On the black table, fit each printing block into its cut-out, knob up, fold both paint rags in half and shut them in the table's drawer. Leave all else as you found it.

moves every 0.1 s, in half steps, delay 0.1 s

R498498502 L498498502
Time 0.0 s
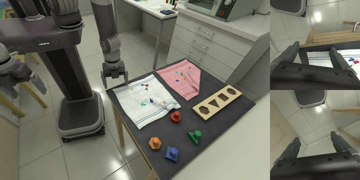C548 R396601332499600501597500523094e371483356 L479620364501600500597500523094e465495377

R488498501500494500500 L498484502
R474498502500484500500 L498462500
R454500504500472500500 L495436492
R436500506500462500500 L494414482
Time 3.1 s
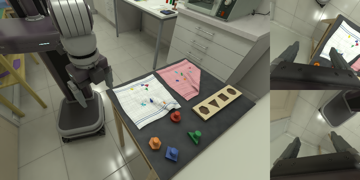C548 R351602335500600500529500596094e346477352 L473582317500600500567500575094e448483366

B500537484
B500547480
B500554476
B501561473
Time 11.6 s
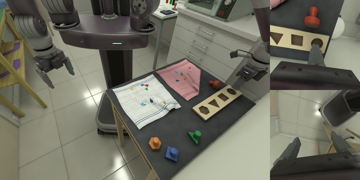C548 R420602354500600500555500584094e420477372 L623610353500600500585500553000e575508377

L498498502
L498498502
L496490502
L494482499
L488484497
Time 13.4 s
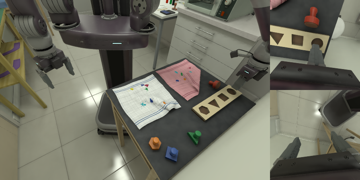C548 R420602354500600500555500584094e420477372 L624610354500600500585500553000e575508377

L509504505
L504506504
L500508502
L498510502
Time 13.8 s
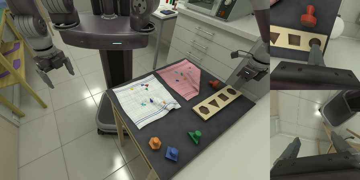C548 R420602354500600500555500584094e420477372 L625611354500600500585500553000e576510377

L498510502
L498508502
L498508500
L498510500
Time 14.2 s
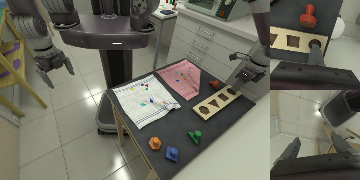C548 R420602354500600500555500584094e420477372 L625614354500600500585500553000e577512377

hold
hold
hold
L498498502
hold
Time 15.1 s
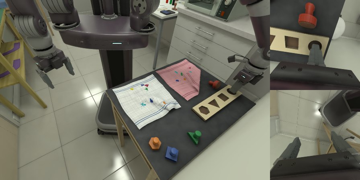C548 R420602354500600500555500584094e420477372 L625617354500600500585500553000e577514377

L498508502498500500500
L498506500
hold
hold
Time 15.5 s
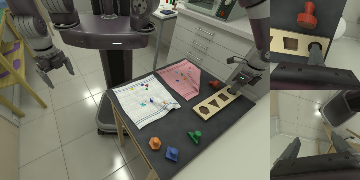C548 R420602354500600500555500584094e420477372 L625618354500600500585500553000e578515377

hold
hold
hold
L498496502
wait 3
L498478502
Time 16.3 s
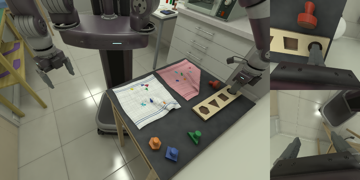C548 R420602354500600500555500584094e420477372 L625618354500600500585500553000e578515377

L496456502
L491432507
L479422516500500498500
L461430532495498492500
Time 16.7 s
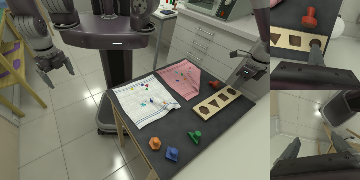C548 R420602354500600500555500584094e420477372 L624608355501600499585500553000e576508378

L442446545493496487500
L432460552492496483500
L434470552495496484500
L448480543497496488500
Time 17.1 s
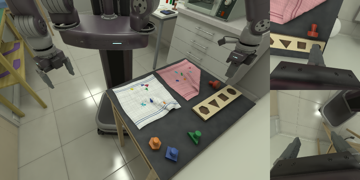C548 R420602354500600500555500584094e420477372 L612598364511599495583494555000e565491385

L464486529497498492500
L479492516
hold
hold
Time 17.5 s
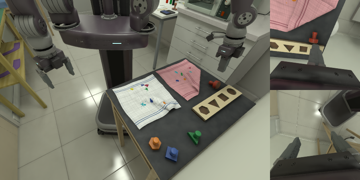C548 R420602354500600500555500584094e420477372 L606596369516598493582490556000e558484389

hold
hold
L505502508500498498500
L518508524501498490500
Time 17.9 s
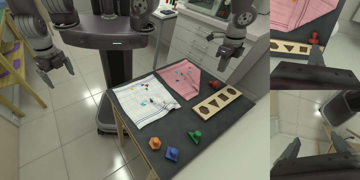C548 R420602354500600500555500584094e420477372 L606596369516598493582491556000e558484389

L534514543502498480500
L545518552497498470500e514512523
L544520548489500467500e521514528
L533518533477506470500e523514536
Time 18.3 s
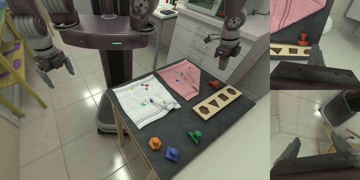C548 R420602354500600500555500584094e420477372 L614599377531595493579479558000e560486392

Re500500498 L511516511468510477500e522518540
L483510489457514488500e516520543
L457504474452514498500e514518541
Re500500502 L443498467454514506500e513514535
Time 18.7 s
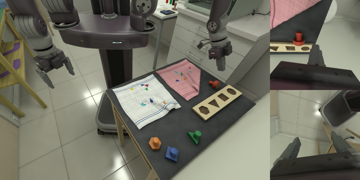C548 R420602354500600500555500584094e420476371 L614603378542585468580483557000e565489400

L443494471463512509500e508514525
L460494479475508508500e506510518
L481494490e503506510
Le502502504
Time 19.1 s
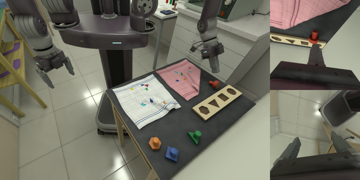C548 R420601354500600500555500584094e420477372 L605602373534577447584499554000e566491405

L496498500498500500500
hold
L498500500500500500540
L502516496500500500540
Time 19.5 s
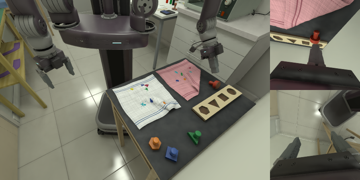C548 R420602354500600500555500584094e420477372 L605602373534577446584500554000e566491406

L503536490500500498540
L505550484500500498519
L504554482
L505550486
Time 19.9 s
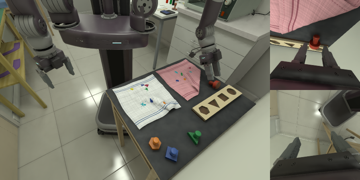C548 R420602355500600500555500584094e420477372 L606611370535576446585500553046e570498404

L505540490
L502522496
hold
L498498500
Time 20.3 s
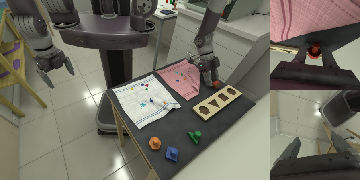C548 R420602354500600500555500584094e420477372 L607618368535576446584500554046e573506401

hold
hold
L498500504
L499502506
L498502504
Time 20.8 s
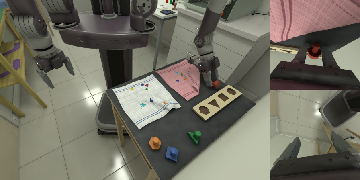C548 R420602354500600500555500584094e420477372 L607618368535576446584500554046e573506402

hold
hold
L498498500500500500460
L498498502500500500460
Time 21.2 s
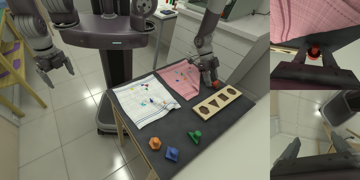C548 R420602354500600500555500584094e420477372 L607619369535576446584500554046e574507402

L500498502500500500471
hold
hold
L498498500
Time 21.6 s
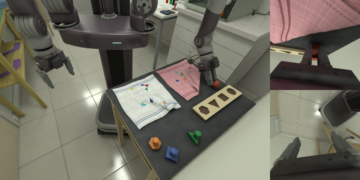C548 R420602354500600500555500584094e420477372 L607619369535577446584500554020e574507402

L498496500
L498482500
L498462500
L498444500
L498432500
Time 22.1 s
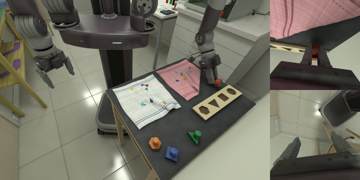C548 R420602354500600500555500584094e420477372 L607614369535577446584500554020e572503402

L498440500
L498454500
L500474500
hold
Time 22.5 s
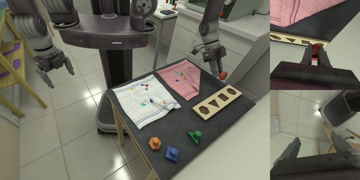C548 R420602355500600500555500584094e420477372 L607603369535577446584500554020e567493402

hold
hold
L502496498501508494500
L507496493503518486500
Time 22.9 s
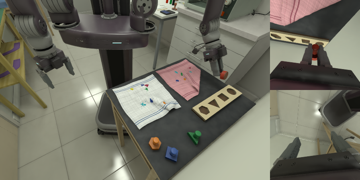C548 R420602354500600500555500584094e420477372 L607602368535576445585498552020e567492403

L515494491504530478500
L521494488507538471500
L525494484509546461500
L526492482510552455500
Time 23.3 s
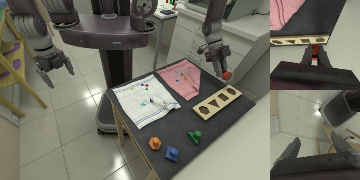C548 R420602355500600500555500584094e420477372 L612602366535572440594478527020e568495403

L524492482510556451500
L524492482512556451500
L523492484511554449500
L523492486511552447500
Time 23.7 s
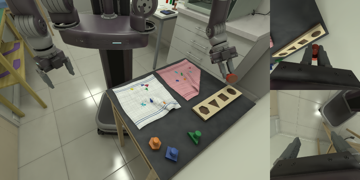C548 R420602355500600500555500584094e420477372 L617601362533566433585449492020e570498404

L519494486509552447500
L519494486509552447500
L517496486509550445500
L515496487509548443500
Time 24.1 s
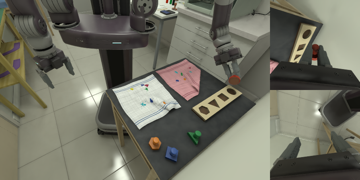C548 R420602355500600500555500584094e420477372 L622600359530559425545422457020e572505405

L513498487509548443500
L511498489509548443500
L509498491509546441500
L509498491507546441500
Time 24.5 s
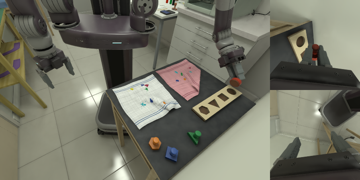C548 R420602354500600500555500584094e420477372 L624600356527553419499417445020e574509405

L507500493507544441500
L505502493507544439500
L503504494505542439500
L501504494503542440500
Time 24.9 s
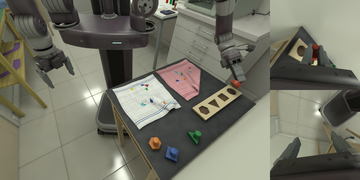C548 R420602355500600500555500584094e420477372 L626601354521546414442435451020e575517406

L500504496503542440500
L500504498502540438500
L500504498502540438500
L498506498501538440500
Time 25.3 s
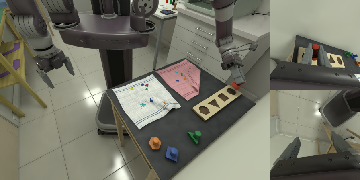C548 R420602355500600500555500584094e420477372 L626602354515541410412465469020e576522407

L496506500499534446500
L494506503498528454500
L496502502499520466500
L496500500500514476500
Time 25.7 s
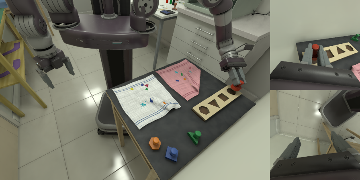C548 R420602355500600500555500584094e420477372 L626604354508537407400500492020e577529408

L496500500499508486500
hold
L498498500500500500500
hold
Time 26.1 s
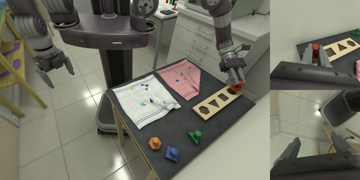C548 R420602355500600500555500584094e420477372 L625604354506536407400508496020e577530408

hold
L498502500
L496506500
L496510500
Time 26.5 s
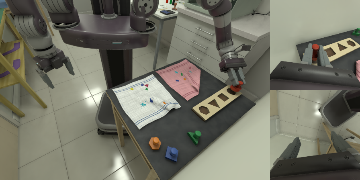C548 R420602355500600500555500584094e420477372 L625605354506537407400508496020e577531408

L496510500
L494508501
L494508501
L496510500
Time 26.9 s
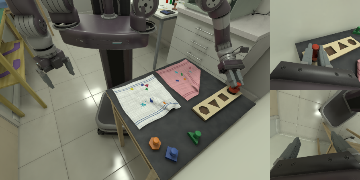C548 R420602355500600500555500584094e420477372 L625607354506536407400508496020e578532408

L496510500
L498510500
L498510500
L498508500
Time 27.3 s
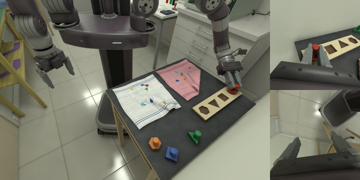C548 R420602355500600500555500584094e420477372 L624610353506536407400508496020e578534408

L498508502
L498510502
L498510500
L498498500500500500500
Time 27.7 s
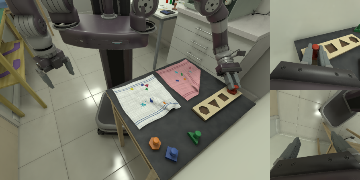C548 R420602355500600500555500584094e420477372 L624611354506535407400508496020e578536408

L500498500502500500500
hold
L498498500
hold
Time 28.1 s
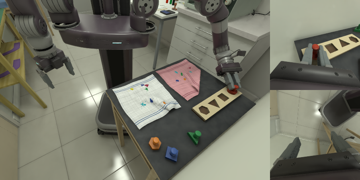C548 R420602354500600500555500584094e420477372 L625611354506536407400508497020e578536408

hold
L498498500502500500535
hold
hold
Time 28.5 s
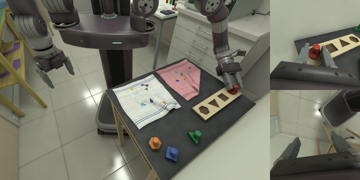C548 R420602355500600500555500584094e420477372 L625611354506537407400509496052e578536408

hold
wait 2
Re500500498 Le488512501
hold
L496486500e486502499
